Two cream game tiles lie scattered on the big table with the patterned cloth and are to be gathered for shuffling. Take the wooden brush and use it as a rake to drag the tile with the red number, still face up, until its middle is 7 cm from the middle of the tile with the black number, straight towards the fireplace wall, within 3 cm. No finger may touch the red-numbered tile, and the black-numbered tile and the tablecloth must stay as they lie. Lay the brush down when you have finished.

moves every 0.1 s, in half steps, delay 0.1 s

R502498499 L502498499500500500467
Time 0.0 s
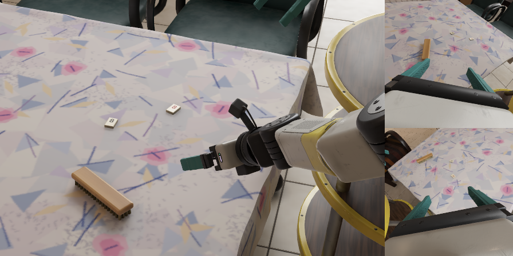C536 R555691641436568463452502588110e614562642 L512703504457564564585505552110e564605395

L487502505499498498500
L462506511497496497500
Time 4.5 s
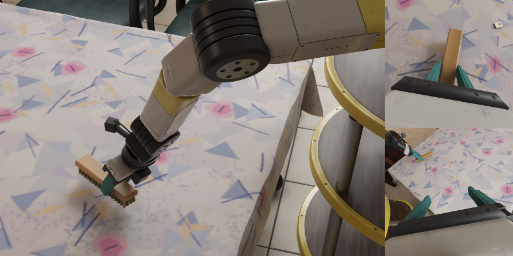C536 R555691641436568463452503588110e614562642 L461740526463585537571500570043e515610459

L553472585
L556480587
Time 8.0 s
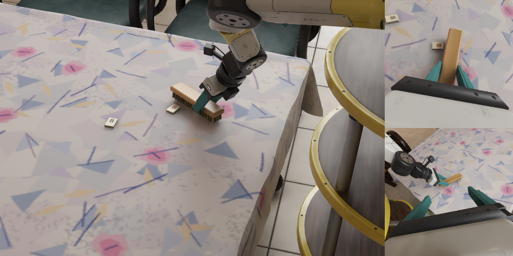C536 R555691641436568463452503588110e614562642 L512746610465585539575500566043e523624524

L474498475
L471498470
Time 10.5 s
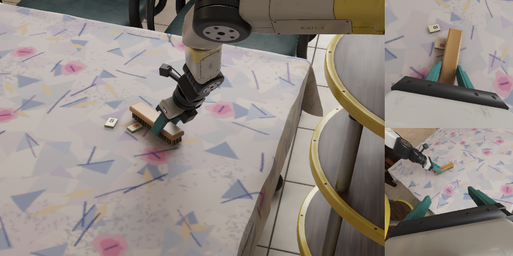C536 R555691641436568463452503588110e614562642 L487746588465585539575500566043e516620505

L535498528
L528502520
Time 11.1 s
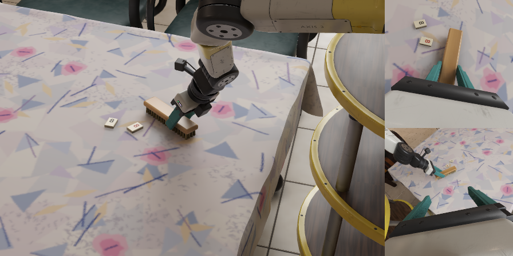C536 R555691641436568463452503588110e614562642 L495747595465585539575500566043e518622511

L502498499
hold
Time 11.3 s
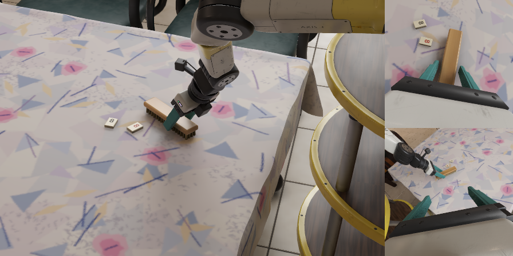C536 R555691641436568463452503588110e614562642 L495747595465585539575500566071e518623511

hold
hold
hold
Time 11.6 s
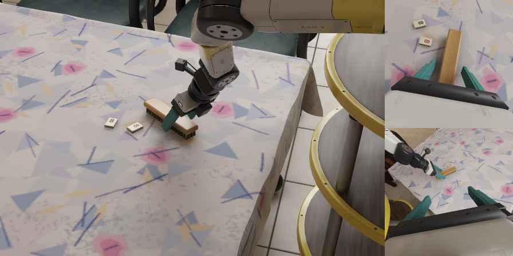C536 R555691641436568463452503588110e614562642 L495747595465585539575500566077e518623511

L506478494
L511454488
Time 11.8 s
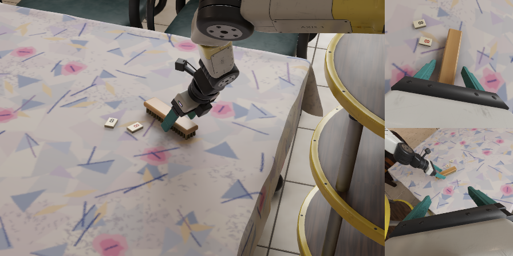C536 R555691641436568463452503588110e614562642 L495747595465585539575500566077e518623511

L517434481
L523424475
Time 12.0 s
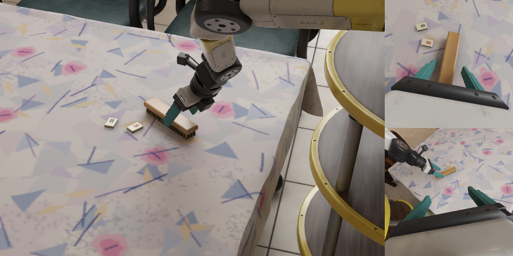C536 R555691641436568463452503588110e614562642 L497741593465585539575500566077e517619509

L527420474
L529424473
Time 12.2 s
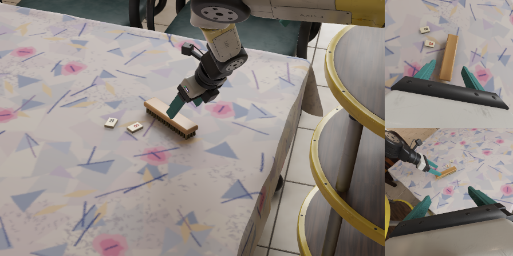C536 R555691641436568463452503588110e614562642 L499732591465585539575500566077e515611505

L526438476
L519454483
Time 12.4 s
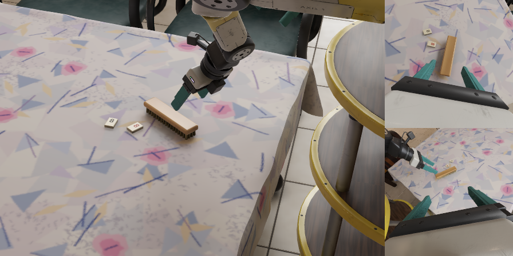C536 R555691641436568463452503588110e614562642 L502724588465585539575500566077e514604502

L509476490
hold
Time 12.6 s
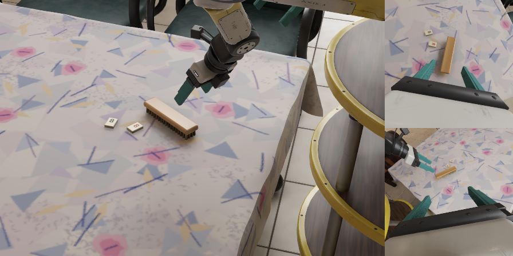C536 R555691641436568463452503588110e614562642 L504720586465585539575500566077e514599500

hold
hold
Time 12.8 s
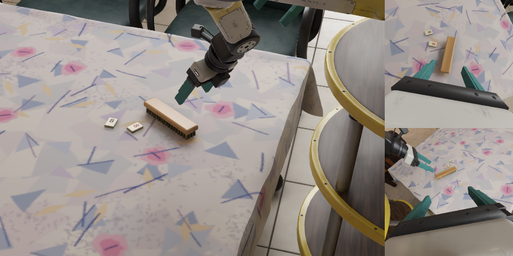C536 R555691641436568463452503588110e614562642 L504720586465585539575500566077e514599500

hold
L501498497
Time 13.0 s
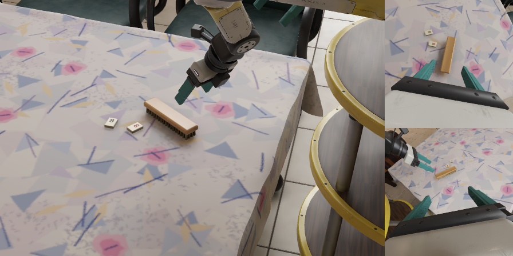C536 R555691641436568463452503588110e614562642 L504720586465585539575500566077e514598500

hold
hold
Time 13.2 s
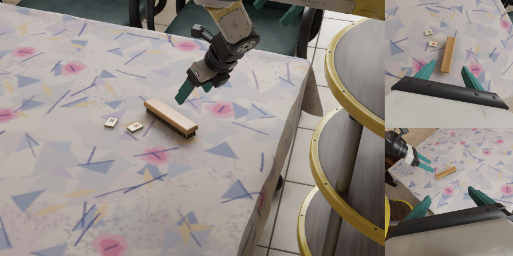C536 R555691641436568463452503588110e614562642 L504720586465585539575500566077e514598500

hold
hold
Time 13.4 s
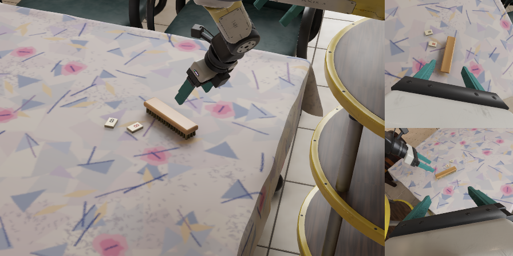C536 R555691641436568463452503588110e614562642 L504720586465585539575500566077e514598500

done
